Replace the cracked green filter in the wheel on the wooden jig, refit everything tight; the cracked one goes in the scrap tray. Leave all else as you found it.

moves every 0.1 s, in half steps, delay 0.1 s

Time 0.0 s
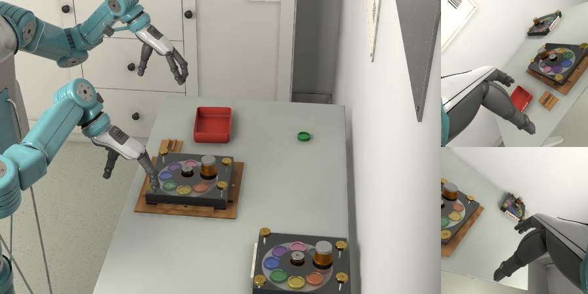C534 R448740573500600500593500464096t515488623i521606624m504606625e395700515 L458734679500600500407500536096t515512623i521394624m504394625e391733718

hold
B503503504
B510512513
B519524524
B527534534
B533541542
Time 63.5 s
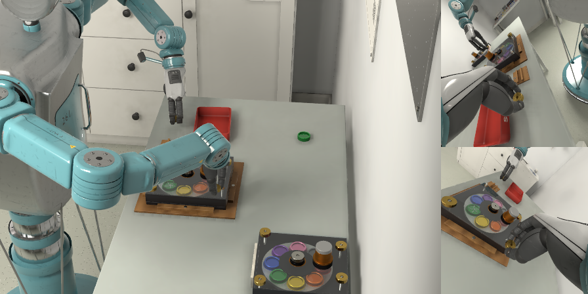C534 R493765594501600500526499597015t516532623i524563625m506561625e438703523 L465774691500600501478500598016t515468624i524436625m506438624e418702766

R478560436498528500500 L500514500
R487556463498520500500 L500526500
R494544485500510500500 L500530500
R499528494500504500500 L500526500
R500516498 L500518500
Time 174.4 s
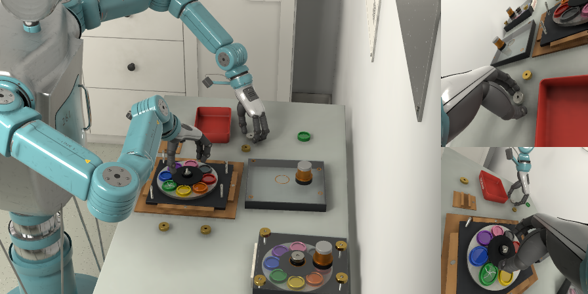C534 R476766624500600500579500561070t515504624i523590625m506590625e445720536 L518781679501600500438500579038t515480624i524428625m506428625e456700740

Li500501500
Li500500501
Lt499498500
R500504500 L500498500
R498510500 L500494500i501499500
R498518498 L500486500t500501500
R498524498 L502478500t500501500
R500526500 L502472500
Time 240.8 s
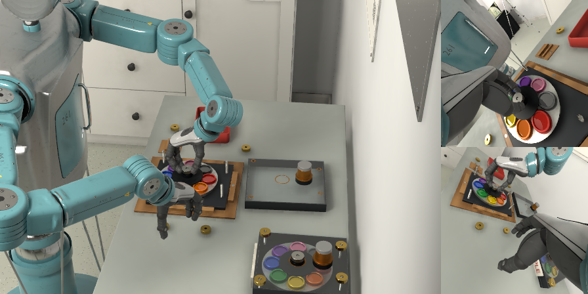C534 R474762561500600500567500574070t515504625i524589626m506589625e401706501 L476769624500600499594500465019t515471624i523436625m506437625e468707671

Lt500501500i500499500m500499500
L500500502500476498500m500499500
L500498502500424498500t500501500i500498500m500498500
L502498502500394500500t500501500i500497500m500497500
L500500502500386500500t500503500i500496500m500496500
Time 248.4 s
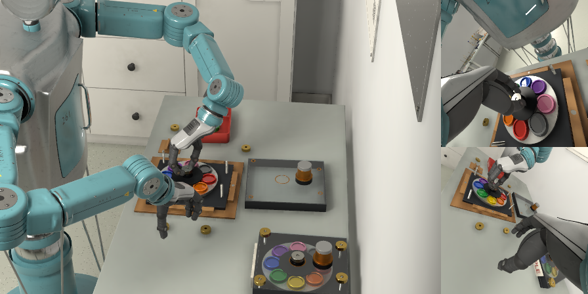C534 R474761561500600500567500574070t515504625i524589626m506589625e401706501 L476769625500600499587501550016t520468624i523438624m506436625e472706696

hold
hold
R519490510504510499500 L500500498t492481493i499508498m500511496
R543482523508522499500 L499500496t495493498i500503499m500504499
R571480535514534498500 L499500496500504498500t500501500i500499500m500499500
R590486545518542498500
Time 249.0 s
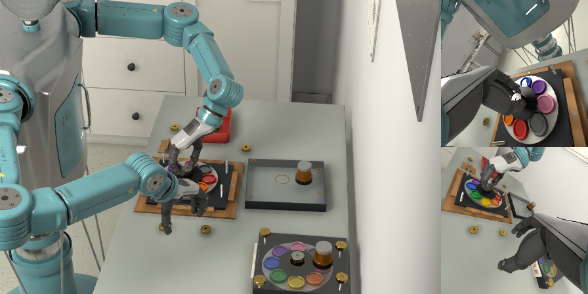C534 R478760564500600503573498569070t515504625i524589626m506589625e404706502 L476769625500600499586501551016t520468624i524438625m505436625e472706697

R603494551520548499500 L502494498500504500500t499501500i499498500m500498500
R608500555520548501500 L502488498t498501500i500498500m500497500
R608508555522548501500 L500480498t497505500i500495500m500495500
R606514553523550503500e578526561 L502474500500498500500t496504500m500497500
R604520553523550505500 L511476507498484500500t496509500i500491500m501493500
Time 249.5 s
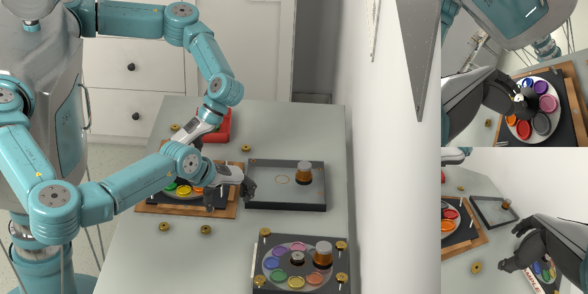C534 R504758577503598520594490533070t515504625i524589626m506589625e424712512 L476767624500600499587501549024t520472624i523434625m505432625e472705696

R606524553521548507500 L526480513496466501500t497512500i500488500m501489500
R601538552521546509500 L543484521492444501500t498516500i500484500m501484500e494490565
R593544549521544509500 L558484527488430503500t498516500i500485500m500486500e490492578
R569548538519538508500 L569488532487422506500e484498583
R547542524513528506500 L575492535487420508500e481502575
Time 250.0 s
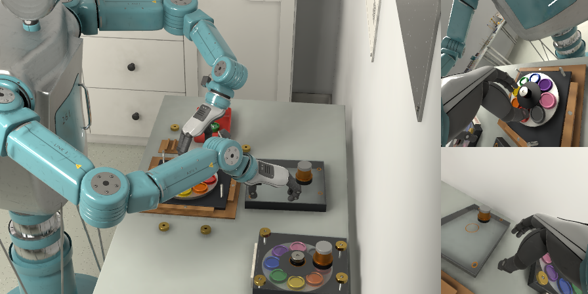C534 R530766592507593537599496490070t515504625i524589626m506589625e442720533 L484762627500600494564505577061t516490624i524415625m507414625e471702708

R523528509506516503500 L579496534487420510500e480500565
R508512503 L579500534487422512500e480498553
L579504534488422514500e481496545
L579504534488422514500e484492536
L579508534488422516500e489486524
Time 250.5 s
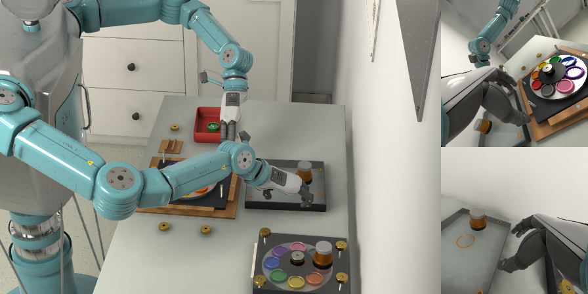C534 R536772595510590541597500477070t515504625i524589626m506589625e446723541 L504761636499598482497518598070t515496624i523411625m506411625e466702724

L579508534488424518500e495474511
L577512535486424520500e501460496
L577516533489424522500e509450477
L576518531489424524500e516438452
L572520531489428526500e520438433
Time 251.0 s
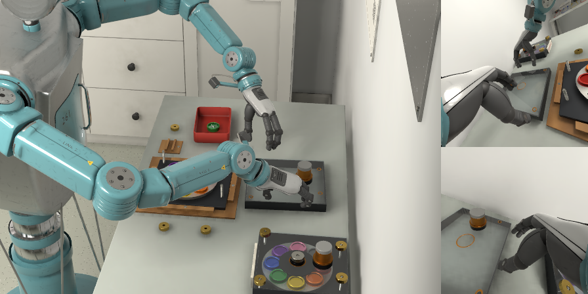C534 R536772595510591541597500477070t515504625i524589626m506589625e446723541 L525763645499595470432521570070t515496624i523411625m506411625e465695725

L553514523492446519500e515452440
L532510514495466511500e508468455
R500498500 L519508508497478506500e507480463
L517508506499482506500
L515510506499482508500
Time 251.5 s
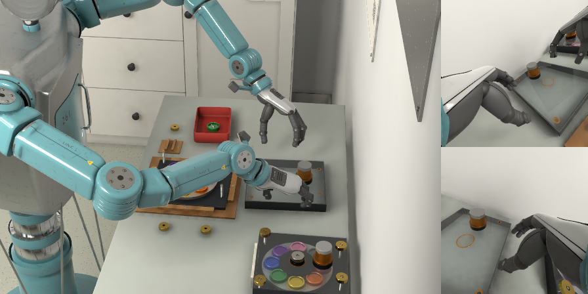C534 R536772595510591541597500477070t515504625i524589626m506589625e446723541 L537767650499593463407513534070t515496624i523411625m506411625e468685713

L515508506497482508500
L515508506497480508500
Re500498500 L515512506497478508500e503512494
L517516508497472510500e504524503
L522520511496466513500e505532509
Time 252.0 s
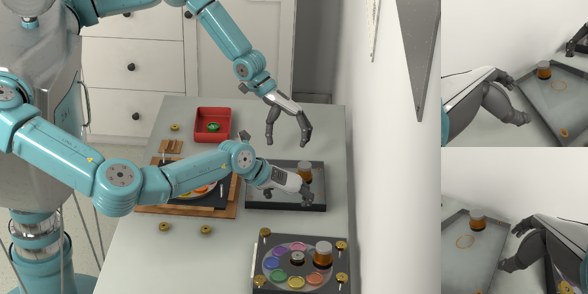C534 R536771595510590541597500477070t515504625i524589626m506589625e446722542 L541769651498592460402506518070t515496624i523411625m506411625e470685707

L525496509495474507500
L505502505498490502500
hold
hold
hold
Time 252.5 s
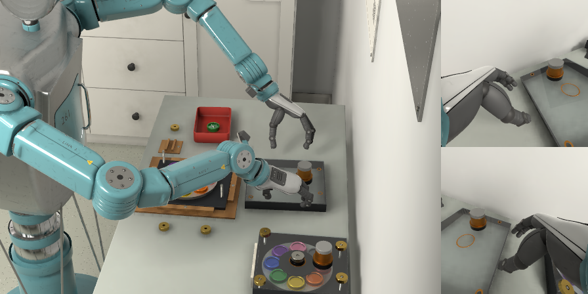C534 R536772595510591541597500477070t515504625i524589626m506589625e446723541 L543772653499591458400500503070t515496624i523411625m506411625e470689709

L500498500
hold
hold
R503508496500494500500 L491510489500496502500
R505518493500490500500 L484518482500492500500e501520508
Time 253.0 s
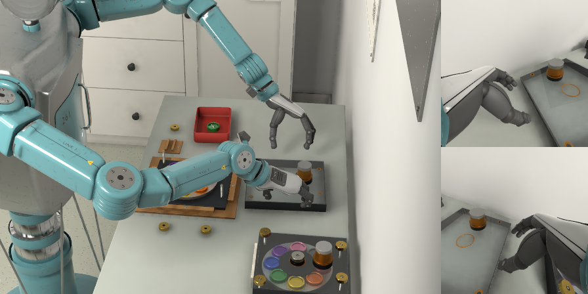C534 R536772595510591541597500477070t515504625i524589626m506589625e446723541 L543772653499591458400500503070t515496624i523411625m506411625e470689709

R505526493 L488526483500492500500e500538516
R502528498 L498528496e500544516
R500526502 L502526502e499536508
R500522502 L500522498e499528504
R501512508 L499512492e500520502
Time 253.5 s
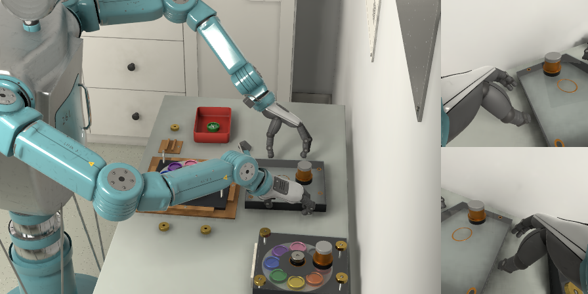C534 R537778594508591542598500481070t515504625i524589626m506589625e446725543 L541778650500591458400500498070t515496624i523411625m506411625e470697711

R502504514 L498504486e502516498
R502500516 L500500484e500512498
R502498514 L500500484
R500500514 L498502486
R500500516 L498500484e500512498
